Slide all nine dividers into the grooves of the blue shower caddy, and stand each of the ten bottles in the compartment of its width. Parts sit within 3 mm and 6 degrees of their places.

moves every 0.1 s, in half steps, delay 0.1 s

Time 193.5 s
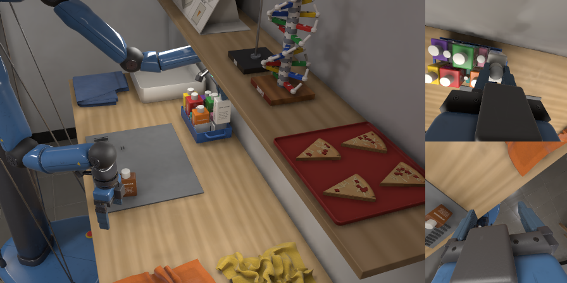C537 R431740479500600500480500402094e361705511 L521734650525596509533500406030e428684632

L498530500
L498532500
L498538500
L500544500
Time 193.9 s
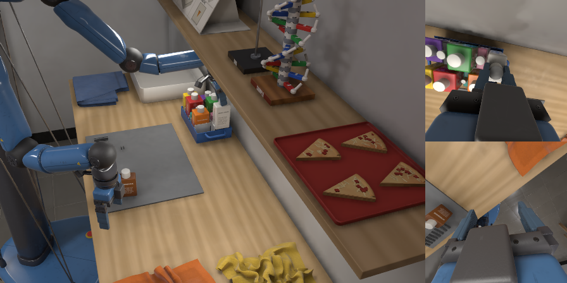C537 R431740479500600500480500402094e361705511 L521741650525596509533500406030e427684632

L500542500
L498534500
L498524498
L498516498498500500516
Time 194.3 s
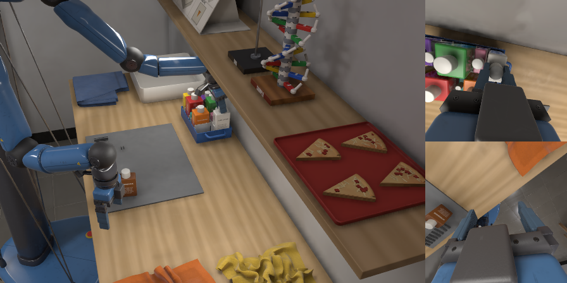C537 R431740479500600500480500402094e361705511 L521751650525596509533500406030e428684633

hold
hold
hold
L498500500
